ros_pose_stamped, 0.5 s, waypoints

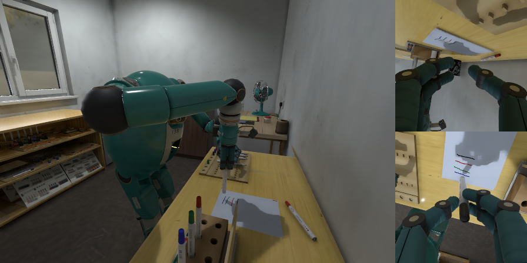R 422 -237 164, -4 18 -98, 22 -96 -18, 5, tips 0 -11 145, 12 10 146, -12 12 147. L 418 -52 94, 39 -76 -52, 85 51 -11, 19, tips 0 18 146, 12 -17 146, -12 -18 146. Base. Camera 501 -767 428, -30 91 -28, 95 32 1
right_pose: {position: {x: 0.4222, y: -0.2374, z: 0.1641}, orientation: {x: -0.990, y: -0.112, z: 0.012, w: 0.090}}
right_gripper: {position: 0.0046}
right_thumb: {thumb_x: 0.0000, thumb_y: -0.0108, thumb_z: 0.1455}
right_index: {index_x: 0.0115, index_y: 0.0098, index_z: 0.1461}
right_middle: {middle_x: -0.0115, middle_y: 0.0120, middle_z: 0.1470}
left_pose: {position: {x: 0.4176, y: -0.0522, z: 0.0941}, orientation: {x: 0.407, y: 0.769, z: -0.282, w: 0.404}}
left_gripper: {position: 0.0189}
left_thumb: {thumb_x: 0.0000, thumb_y: 0.0185, thumb_z: 0.1457}
left_index: {index_x: 0.0115, index_y: -0.0174, index_z: 0.1461}
left_middle: {middle_x: -0.0115, middle_y: -0.0176, middle_z: 0.1464}
base: {forward: 0.0000, left: 0.0000, turn_left: 0.000}

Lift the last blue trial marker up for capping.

right_pose: {position: {x: 0.3934, y: -0.3458, z: 0.1930}, orientation: {x: -0.999, y: -0.045, z: -0.001, w: -0.012}}
right_gripper: {position: 0.0000}
right_thumb: {thumb_x: 0.0000, thumb_y: -0.0070, thumb_z: 0.1440}
right_index: {index_x: 0.0115, index_y: 0.0081, index_z: 0.1454}
right_middle: {middle_x: -0.0115, middle_y: 0.0075, middle_z: 0.1450}
left_pose: {position: {x: 0.4095, y: 0.0233, z: 0.1063}, orientation: {x: 0.308, y: 0.877, z: -0.214, w: 0.300}}
left_gripper: {position: 0.0188}
left_thumb: {thumb_x: 0.0000, thumb_y: 0.0181, thumb_z: 0.1457}
left_index: {index_x: 0.0115, index_y: -0.0179, index_z: 0.1461}
left_middle: {middle_x: -0.0115, middle_y: -0.0167, middle_z: 0.1463}
base: {forward: -0.0003, left: 0.0000, turn_left: 0.000}
